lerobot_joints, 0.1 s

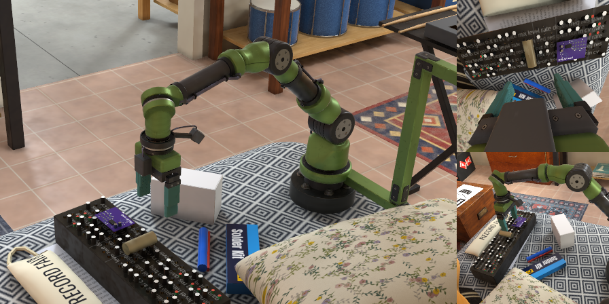R joints 1 39 8 61 -34 96 -26, 528 31 755, 1 0 -100, 5 -100 0, 85. Camera 1250 1140 1624, -55 -67 -49, -79 61 5
{"j1.pos": 1.1, "j2.pos": 39.5, "j3.pos": 8.2, "j4.pos": 60.5, "j5.pos": -34.3, "j6.pos": 95.8, "j7.pos": -25.7, "grip.pos": 90}

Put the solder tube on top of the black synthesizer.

{"j1.pos": 1.2, "j2.pos": 38.4, "j3.pos": 8.1, "j4.pos": 61.0, "j5.pos": -34.6, "j6.pos": 97.3, "j7.pos": -26.5, "grip.pos": 100}
